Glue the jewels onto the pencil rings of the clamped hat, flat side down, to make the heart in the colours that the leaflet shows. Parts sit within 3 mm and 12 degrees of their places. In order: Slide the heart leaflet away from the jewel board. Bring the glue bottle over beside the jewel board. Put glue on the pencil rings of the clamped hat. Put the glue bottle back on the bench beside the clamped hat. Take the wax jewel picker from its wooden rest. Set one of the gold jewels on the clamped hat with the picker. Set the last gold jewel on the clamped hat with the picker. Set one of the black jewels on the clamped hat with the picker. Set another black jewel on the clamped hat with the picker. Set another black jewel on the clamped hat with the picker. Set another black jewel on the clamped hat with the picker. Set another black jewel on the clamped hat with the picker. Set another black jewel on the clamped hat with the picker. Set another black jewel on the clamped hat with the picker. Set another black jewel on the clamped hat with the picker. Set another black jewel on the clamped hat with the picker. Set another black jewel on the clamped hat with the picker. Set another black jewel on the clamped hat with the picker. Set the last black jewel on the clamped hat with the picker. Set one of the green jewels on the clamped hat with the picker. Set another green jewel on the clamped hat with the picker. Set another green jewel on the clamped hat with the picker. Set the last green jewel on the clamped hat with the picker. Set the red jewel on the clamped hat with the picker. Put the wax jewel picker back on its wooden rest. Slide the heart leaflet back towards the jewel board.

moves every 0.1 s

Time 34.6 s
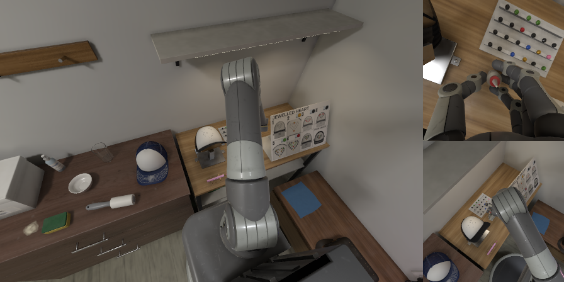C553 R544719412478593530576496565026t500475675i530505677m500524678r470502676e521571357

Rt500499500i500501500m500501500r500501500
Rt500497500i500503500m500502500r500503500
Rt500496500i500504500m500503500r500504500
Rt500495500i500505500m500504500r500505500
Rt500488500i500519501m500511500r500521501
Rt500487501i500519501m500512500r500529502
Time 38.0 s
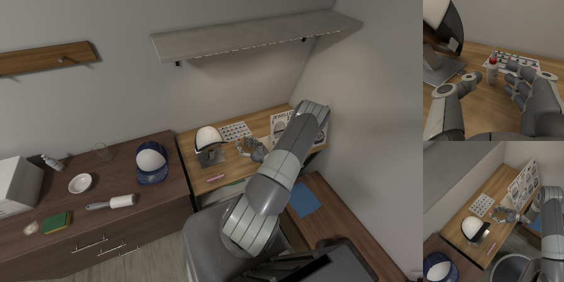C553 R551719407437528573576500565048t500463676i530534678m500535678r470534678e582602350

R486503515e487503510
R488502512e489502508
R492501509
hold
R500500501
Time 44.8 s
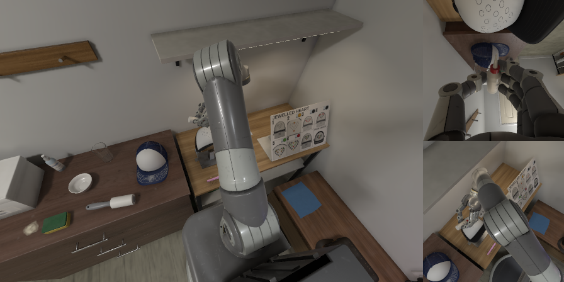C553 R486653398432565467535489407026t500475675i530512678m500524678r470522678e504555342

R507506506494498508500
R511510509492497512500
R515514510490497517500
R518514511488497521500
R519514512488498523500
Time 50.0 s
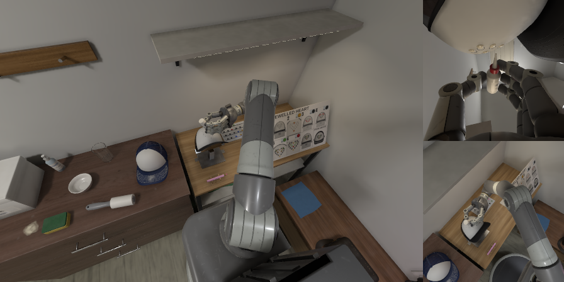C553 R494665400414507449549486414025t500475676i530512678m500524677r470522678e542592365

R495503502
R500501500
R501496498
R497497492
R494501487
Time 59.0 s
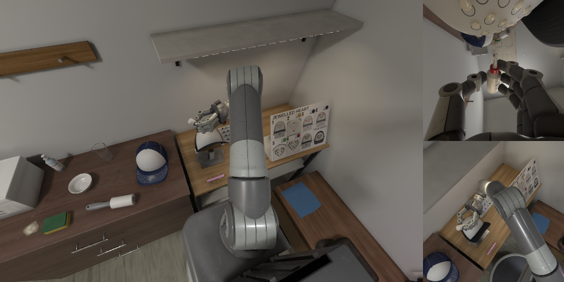C553 R483661397415522452546484412025t500475676i530512678m500524677r470522678e525577360

R500485500513502476500
R501487501514502477500
R503487501512502479500
R505488502510502483500
R504491502507501489500e480484481
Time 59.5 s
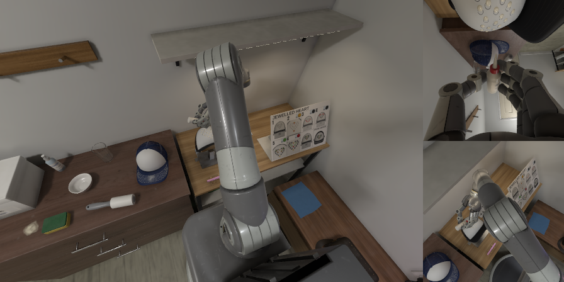C553 R485654398431564466535489407025t500475676i530512678m500524677r470522678e506557344

R502495501504500494500
R501498501
hold
hold
hold
hold
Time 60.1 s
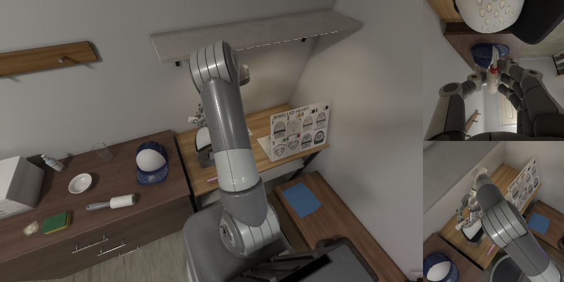C553 R485653398433567468535490407025t500475676i530512678m500524677r470522678e502555341

hold
hold
R504499503498504500500
R510499508496510500500
R519503515492518500500
R526508520488525501500
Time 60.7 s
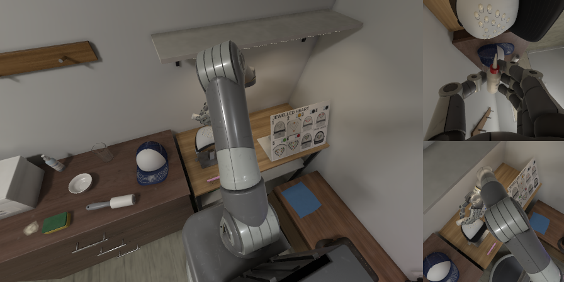C553 R491654403428564476516481403025t500475676i530512678m500524677r470522678e506556343

R530513524484530502500
R531515525481533503500
R530516524479533505500
R529516521478533506500
R529517519477532507500
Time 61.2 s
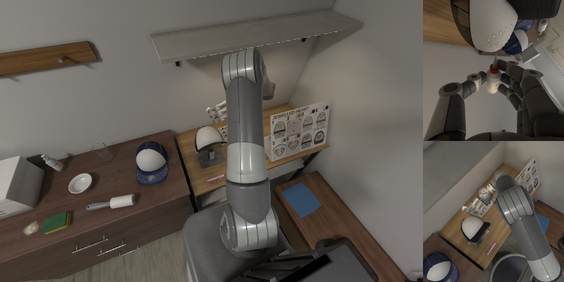C553 R507662416415553501464444426025t500475676i530512678m500524677r470522678e521563351

R528518516476531508500
R528520513475531509500
R528521511474530510500e523515508
R527523508473529512500
R525525505473528513500
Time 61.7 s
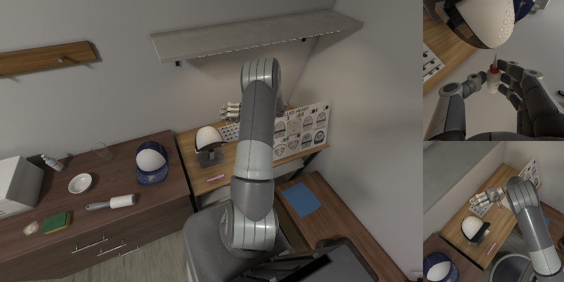C553 R522674423414543526453412489025t500475676i530512678m500524677r470522678e535570356

R525526501472528514500
R523526498472527515500
R521527495472526516500
R519529492472526517500
R517528490472526518500
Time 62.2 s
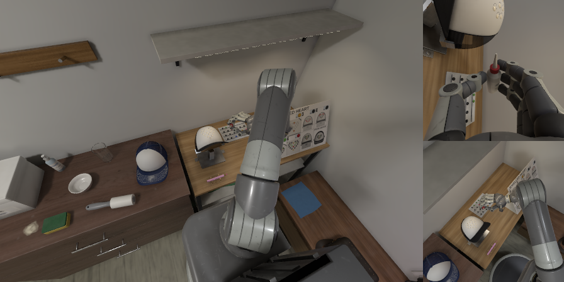C553 R534689422420537547493416554025t500475676i530512678m500524677r470522678e549578357

R515528488472525519500e519514501
R513529487473525520500
R511530486473525521500
R511530486473524521500
R512532487474524521500
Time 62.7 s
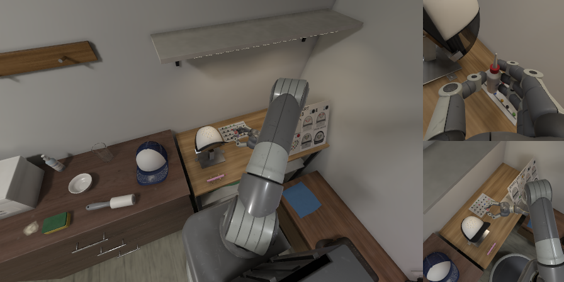C553 R541706415432537563551462577025t500475676i530512678m500524677r470522678e561585357

R512532490477522520500
R512530492481519517500e517520499
R508523494486513512500e509517501
R503516497492508507500
R501510499497503503500
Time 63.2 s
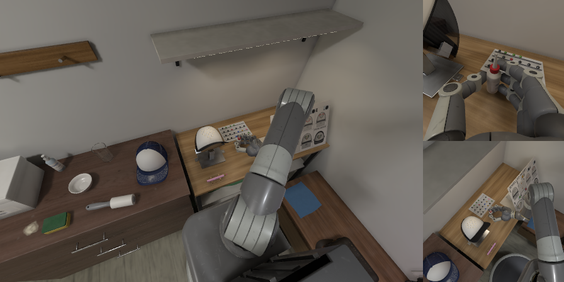C553 R546719412440539570576498565025t500475676i530512678m500524677r470522678e569594356

R501506500
R501504500
R500502500t500504499m500497499r500498499
Rt500501500i500499500m500499500r500499500
Rt500499500i500501500m500501500r500501500
Rt500498500i500503500m500502500r500502500
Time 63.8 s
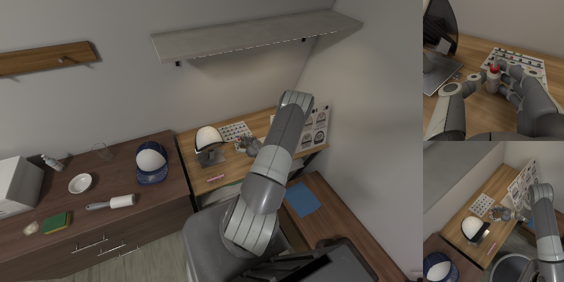C553 R546720412440539570576498566027t500474676i530512679m500525678r470523678e570596356

Rt500496500i500504500m500503500r500504500
Rt500495500i500505500m500504500r500505500
Rt500488500i500519500m500512500r500512500
R500500500t500491500i500519500m500510501r500510500
Ri500517500m500506501
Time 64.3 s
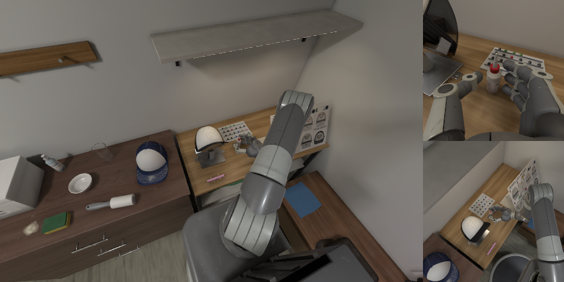C553 R546720412440539570576498566048t500464676i530530679m500535678r470534678e570597356

Rm500501500
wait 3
Ri500500499
hold
hold
R499499500497500497500
R499499500493501495500
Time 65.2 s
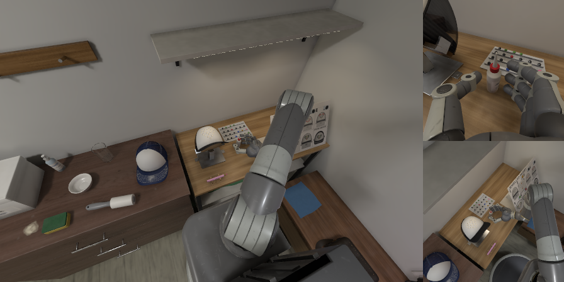C553 R546720412441541569576498565049t500462676i530536678m500535678r470535678e568595357

R499498501489500491500
R499497501486500488500
R498496502483500486500
R497496501482500485500
R497496502481500484500
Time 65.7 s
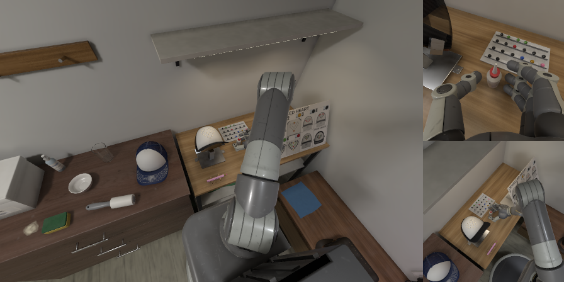C553 R546720412453569555576499566049t500462676i530536678m500535678r470535678e547579359

R498497502481500484500e444478499
R498497503483500485500
R498498502486501487500
R500498502490501491500
R500499502493500494500
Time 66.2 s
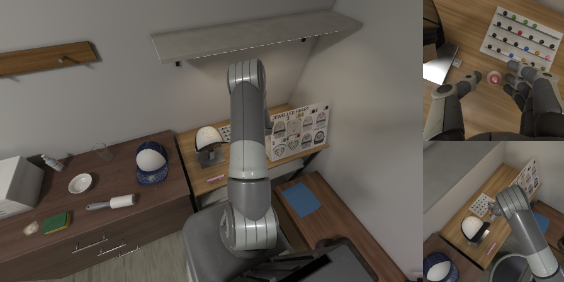C553 R545719412471589534576500565049t500462676i530536678m500535678r470535678e525572358

R500500501496500496500
hold
hold
hold
hold
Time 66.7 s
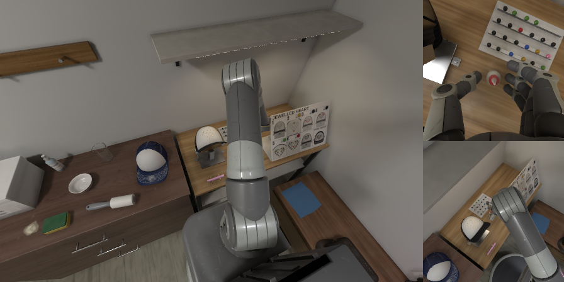C553 R545719413475592530576500565049t500462676i530536678m500535678r470535678e522572357

hold
hold
Rt500505500i500496500m500495500r500495500
hold
Rt500506500i500496500r500495500
Rt500506500i500496500m500495500r500495500
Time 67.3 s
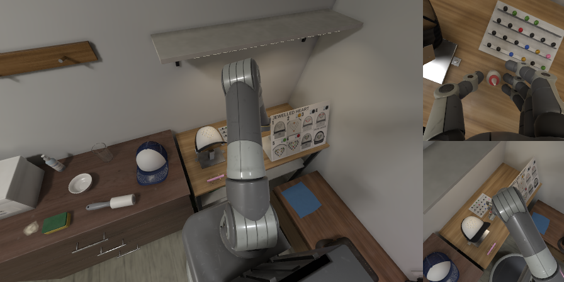C553 R545719413475592530576500565040t500467676i530532678m500531678r470531678e522572357

Rt500505500i500496500m500495500r500495500
Rt500505500i500496500r500495500
Rt500505500i500496500m500495500r500495500
Rt500505500i500496500m500496500r500495500
Rt500505500i500496500m500496500r500495500
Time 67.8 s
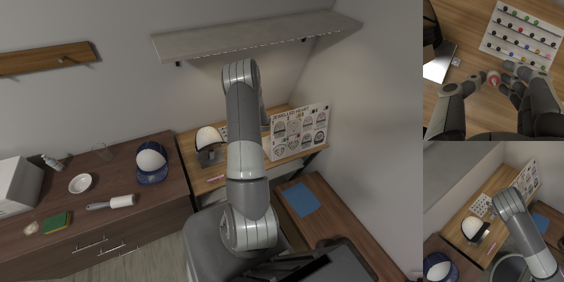C553 R545719413475592530576500565028t500473676i530527678m500525678r470524678e522572357

Rt500501500i500496500m500501500r500495500
Ri500496501r500495500
Ri500496501r500495500
Ri500496500m500499500r500495500
Ri500494500r500495500
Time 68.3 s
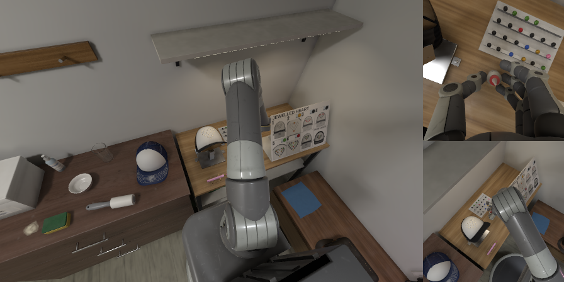C553 R545719413475592530576500565028t500474676i530521678m500526678r470516678e522572357

Ri500494500r500495500
Ri500495500r500495500
Ri500494500r500495500
Ri500494500r500495500
Ri500494500r500495500
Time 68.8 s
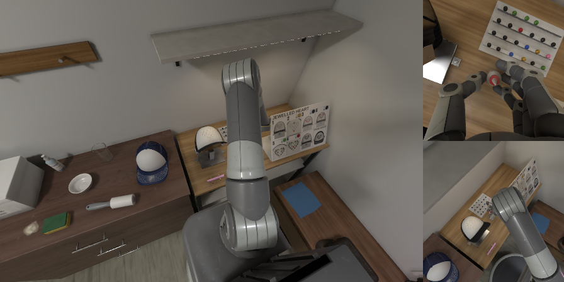C553 R545719413475592530576500565028t500474676i530512679m500526678r470509678e522572357

Ri500494500
Rt500503499i500499499m500498499r500499499
Rt500506498i500499499m500497499r500499499
Rt500508498i500499499m500496499r500498499
Rt500507498i500499499
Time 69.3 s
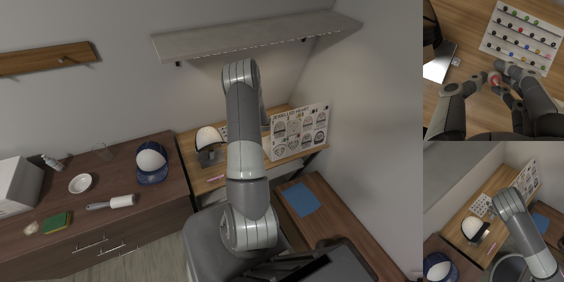C553 R545719413475592530576500565026t500477675i530508678m500526678r470506677e522572357

Rm500494499r500498499
Ri500499499m500493498
Ri500499500
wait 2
R500497500
R500493500
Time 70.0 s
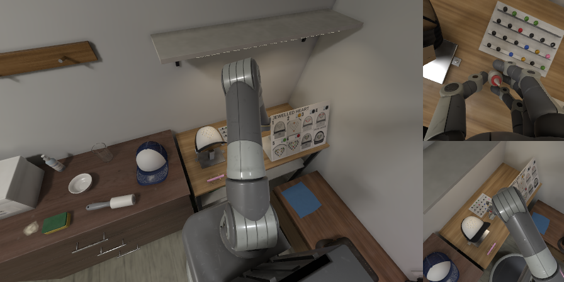C553 R545718413475592530576500565025t500477675i530507677m500526678r470504677e522572357

R500489500
R499484500
R493470502502501501500
R484458504505502501500
R475452507507503501500
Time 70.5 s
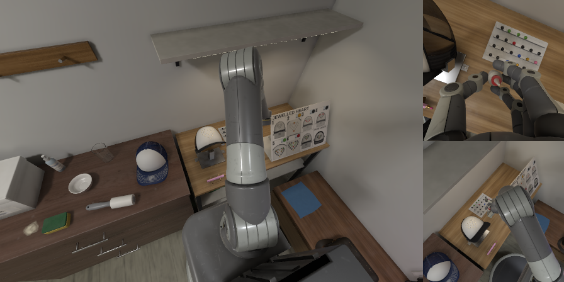C553 R541702414475590535578497563025t500477675i530507677m500526678r470504677e519561350

R467451509507504501500
R460454511508506501500e480467465
R456458511508507502500e480472466
R452462512508508503500e482477468
R449467513508510504500e482481471
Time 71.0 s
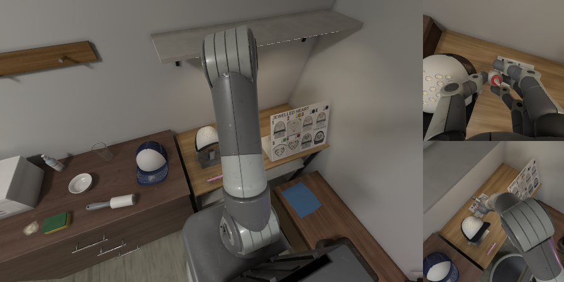C553 R517679421477583552586491551025t500477675i530507677m500526678r470504677e510544332

R445475513508512504500e478488475
R441482513506514504500e472494480
R439492511503517504500e464502485
R439500511500519504500e459509491
R440511511496520504500e462515500
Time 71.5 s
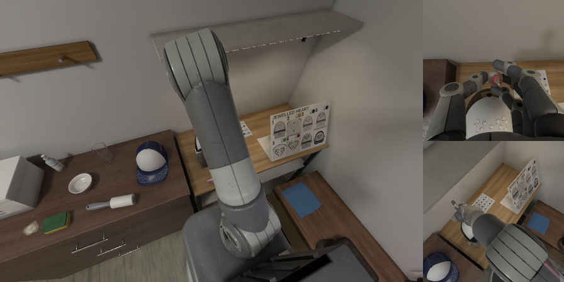C553 R485673427489578561597496522025t500477675i530507677m500526678r470504677e494542322

R442520510493521503500e467522509
R448531508491521501500e469529517
R449541504489520500500e470537524
R458548502489517499500
R470551501490514498500
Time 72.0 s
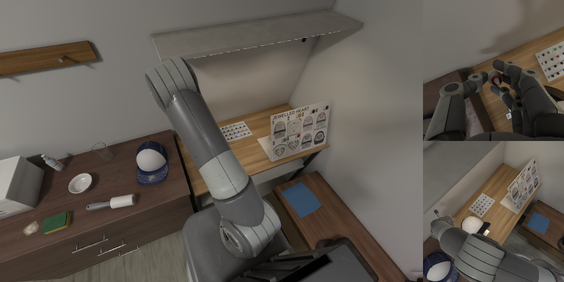C553 R460694430509589545599497486025t500477675i530507677m500526678r470504677e479559332

R482549500492511498500
R488544498494508499500
R494533499497504500500
R499521500499502500500
R501510500
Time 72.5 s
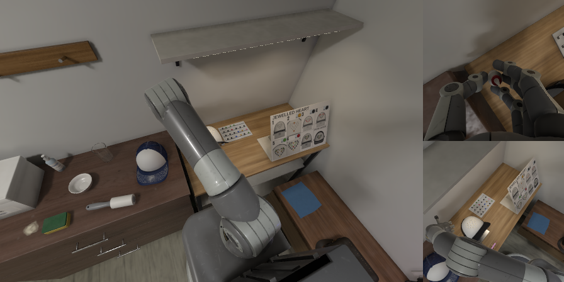C553 R455713429515592537597494475025t500477675i530507677m500526678r470504677e470577341

hold
hold
hold
hold
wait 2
R500505500499500500500
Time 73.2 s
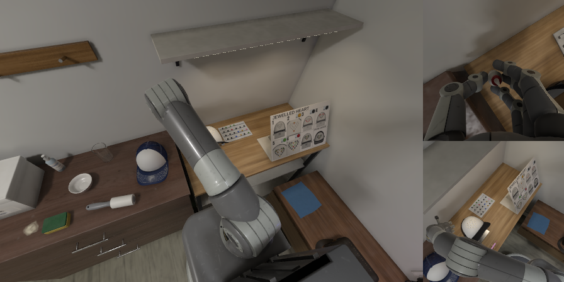C553 R455713429515592537597494476025t500477675i530507677m500526678r470504677e470578341

R500510500
R500511500
R499509500
R500506499t500504499m500492498
R500504500
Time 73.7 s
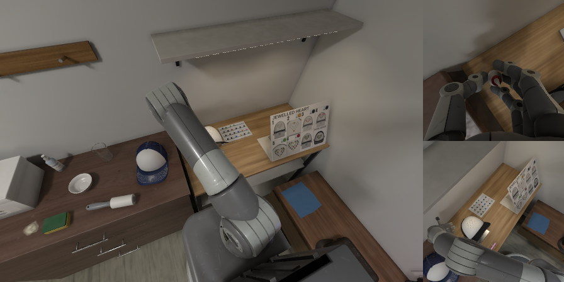C553 R455719429515592536597494476025t500477675i530507677m500526678r470504677e470582343

R500502500
R500501500t500503499m500494498
Rt500501500m500498500
Rt500499500i500501500m500501500r500501500
Rt500498500i500503500m500502500r500503500
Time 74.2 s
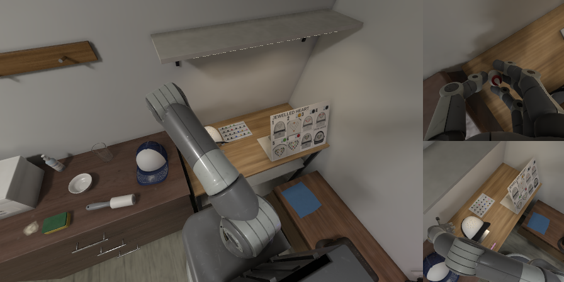C553 R455719429515592536597494476027t500477676i530507677m500527679r470505676e469582343

Rt500496500i500504500m500503500r500504500
Rt500495500i500505500m500504500r500505500
Rt500488500i500519501m500511500r500518501
Rt500487500i500524501m500511499r500519501
Rt500492500m500507499r500520501
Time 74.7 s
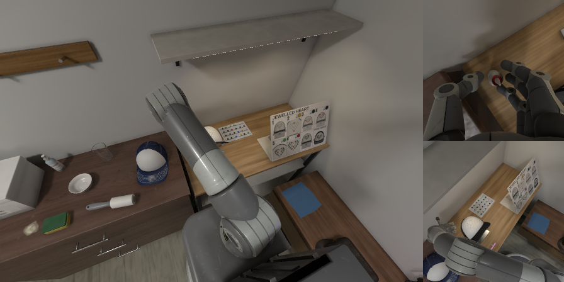C553 R455719429515592536597494476049t500465676i530527678m500538678r470522677e469582343

Rm500500499r500515501
Rm500496500
hold
Ri500501500
hold
Rr500501500
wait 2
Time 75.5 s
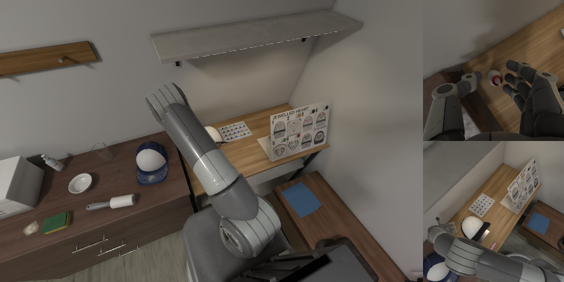C553 R455719429515592536597494476048t500463676i530534678m500535678r470534678e469582343

R500493500
R500484500
R500472500e510480496
R501464498
R501457491499501500500
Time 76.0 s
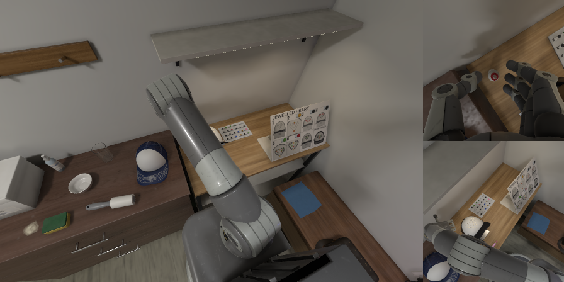C553 R455706429515592536597494476048t500463676i530534678m500535678r470534678e473574340

R502454480497503501500
R503456467496504502500
R505462457495505502500
R506469450494506502500
R507474447493508503500e520466473
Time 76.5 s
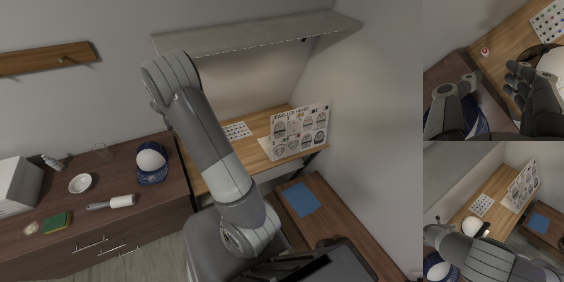C553 R458685407513595528595496468048t500463676i530534678m500535678r470534678e480552326

R509477446492508504500e523469475
R510480446492508504500e524472475
R511482445492508504500e525474475
R512483444491508504500
R514484444492506504500
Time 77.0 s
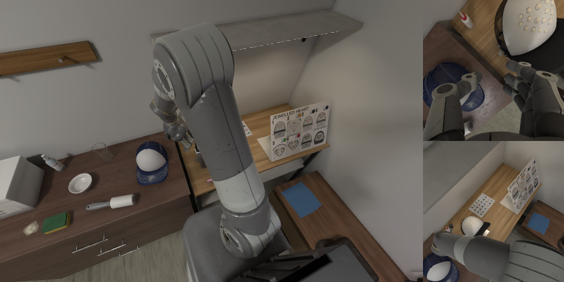C553 R463674377508599514589499455048t500463676i530534678m500535678r470534678e494536311

R515485444492505504500
R516485444493504504500
R517485446495502503500
R516486450496501502500
R514489456496501501500
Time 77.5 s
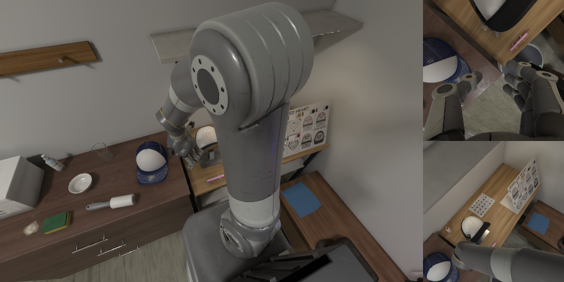C553 R472666348502600506587501451048t500463676i530534678m500535678r470534678e510526292

R509493470
R505496483
R502499493
R501500498
R500500500
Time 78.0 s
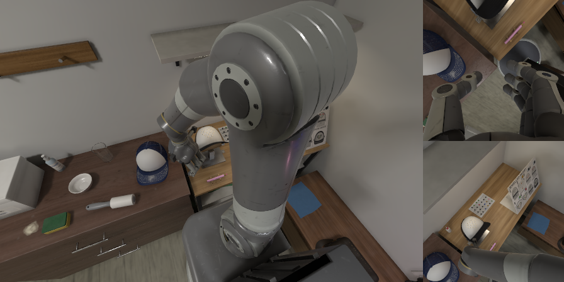C553 R474664341502600504587500450048t500463676i530534678m500535678r470534678e515524285

hold
Rt500499500i500501500r500501500
Rt500492503i500514503m500508503r500512502
Rt500473506i500542502m500526505r500537503
Rt500456503i500564494m500544502r500573489
Rt500452498i500567483m500545498r500568484
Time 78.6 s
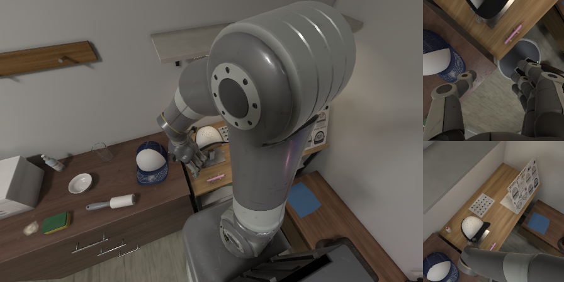C553 R474664341502600504587500450092t500442681i530572681m500558683r470570681e515524285

Rt500468496i500551478m500532495r500547482
Rt500483496i500523487m500516496r500524485
Rt500491496i500513489r500514489
Rt500495497
R501500500t500501498i500506495m500497499
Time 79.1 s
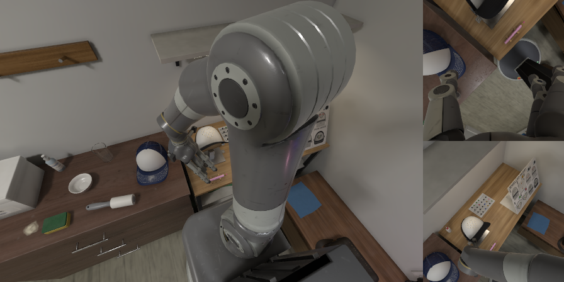C553 R474664341502600504587500450152t500409677i530622659m500590678r470623658e515524285

R503503501500500501500t500510499m500489500
R507507503499501502500t500511500m500488500
R515515504496503503500t500511500m500489500
R523523505493504504500t500508500m500489500
R531533504489507506500t500507500m500489500
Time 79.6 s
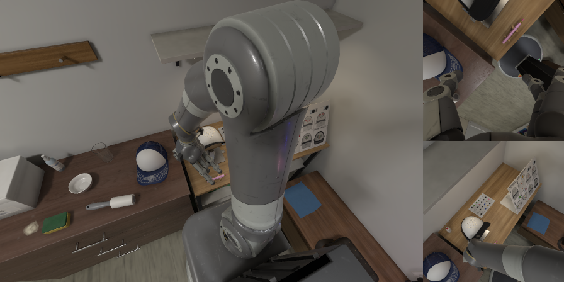C553 R478669343499600500585501448131t500421676i530625657m500576678r470625657e513525291

R537540504488510507500t500506500m500489500
R540544504489513505500t500506500m500489500
R539545503491516502500t500507499m500489499
R537544505496519498500t500508499m500489499
R537543508500521495500t500508499m500488500e505524545
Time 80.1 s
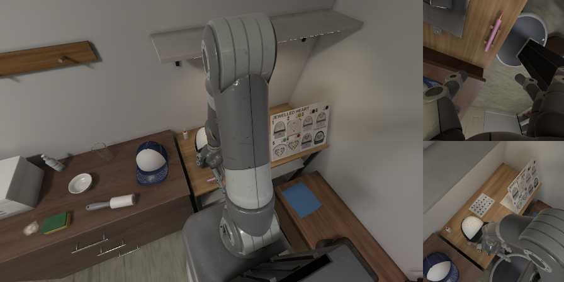C553 R500695345489598482568494427102t500432676i530625657m500557678r470625657e511536319

R536542513505522492500t500509500m500487497
R533540519508521490500t500509500m500487493
R525532521509516491500t500509500m500488487
R516523521508511493500t500510500m500488485
R509515516505507495500t500509500m500489489
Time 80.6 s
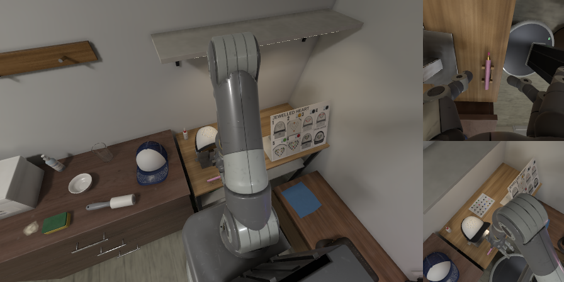C553 R516714355499600495539496408070t500444676i530625657m500537665r470625657e511549337

R504510510503503498500t500510497m500490495
R500505504t500512490m500491499
Rt500512486m500495500
Rt500511485m500496500
Rt500511490
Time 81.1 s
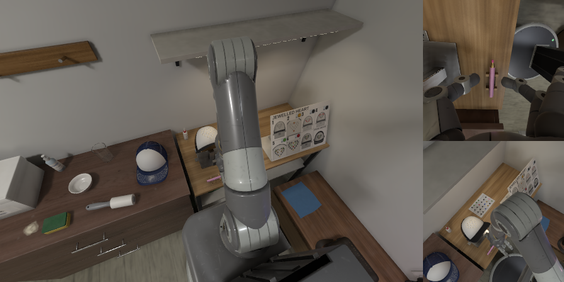C553 R517717357500600498536498407040t500461663i530625657m500525660r470625657e512551340

Rt500508495
Rt500507499
Rt500505500
Rt500505501
Rt500504500i500499501m500497499r500498501
